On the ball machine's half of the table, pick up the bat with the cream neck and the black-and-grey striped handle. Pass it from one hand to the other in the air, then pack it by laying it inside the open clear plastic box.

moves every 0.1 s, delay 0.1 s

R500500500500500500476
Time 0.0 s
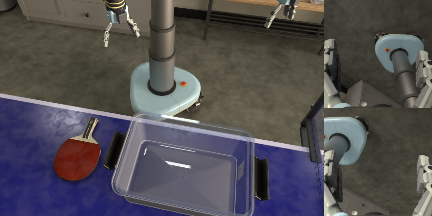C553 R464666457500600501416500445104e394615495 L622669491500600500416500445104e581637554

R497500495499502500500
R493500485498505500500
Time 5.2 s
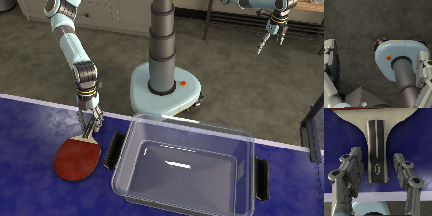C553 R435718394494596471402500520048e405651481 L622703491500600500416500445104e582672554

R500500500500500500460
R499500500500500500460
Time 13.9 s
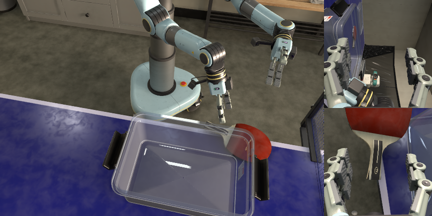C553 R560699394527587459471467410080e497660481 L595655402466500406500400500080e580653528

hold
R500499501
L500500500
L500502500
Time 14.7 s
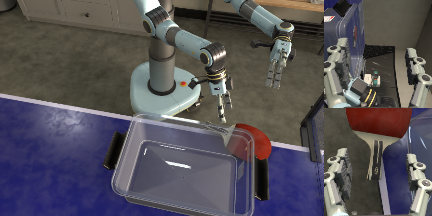C553 R560699394527587459471467410080e497662481 L595658402466500406500400500080e580655528

R500499501e503512498 L499512500e500514500
Re503513498 L499514500e500516500
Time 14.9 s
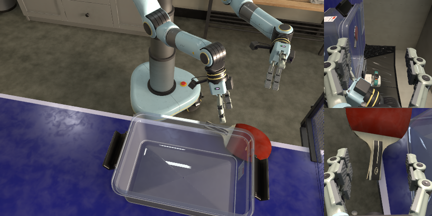C553 R560699394527587459471467410080e498664480 L595660402466500406500400500080e580658528

Re504514497 L500515501e500519500
Re504515496 L500517501e500521500
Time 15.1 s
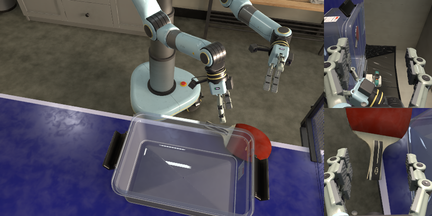C553 R560699395527587459471467410080e498667480 L595663402466500406500400500080e580661528

Re504516496 L500519500e500522500
R500498500e505517495 L499520500e500523499
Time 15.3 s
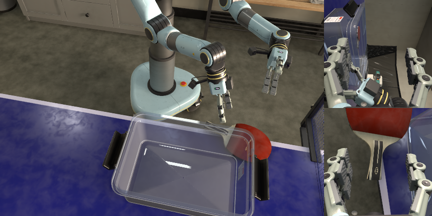C553 R560699395527587459471467410080e499670479 L595667402466500406500400500080e580665528

Re505518495 L500521500e500524499
Re506518495 L500522501e500525500
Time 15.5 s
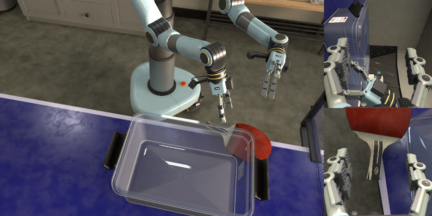C553 R560699394527587459471467410080e500673479 L595671402466500406500400500080e580669528

Re506517494 L500523501e500525500
Re506517494 L499523500e499525500
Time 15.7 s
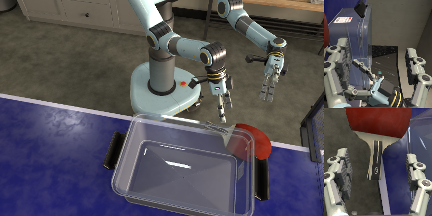C553 R560698394527587459471467410080e501677478 L595676402466500406500400500080e580675528

Re506517494 L499523500e500525499
Re506517494 L500524500e500525499
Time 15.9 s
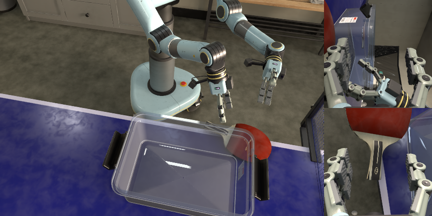C553 R560698394527587459471467410080e502681477 L595681402466500406500400500080e580680528

Re506516493 L500523501e500525500
R500499501e506516493 L500522501e500525500
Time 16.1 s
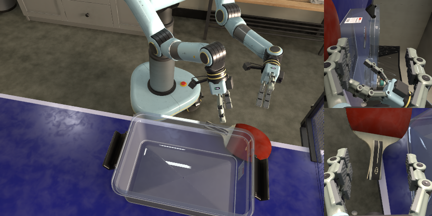C553 R560698394527587459471467410080e503684475 L595686402466500406500400500080e580685528

Re507515493 L499520500e499525499
Re507515492 L499520500e499525499
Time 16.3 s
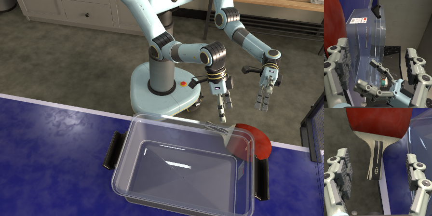C553 R560699395527587459471467410080e504687474 L595691402466500406500400500080e580690528

Re507515492 L499520500e499525499
Re507515492 L500521501e500526500
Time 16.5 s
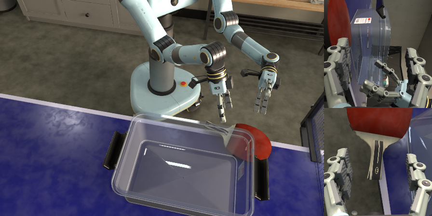C553 R560698395527587459471467410080e505691473 L595695402466500406500400500080e579695528

R500500500e507515492 L500520501e500526499
Re507514491 L500520501e500526499
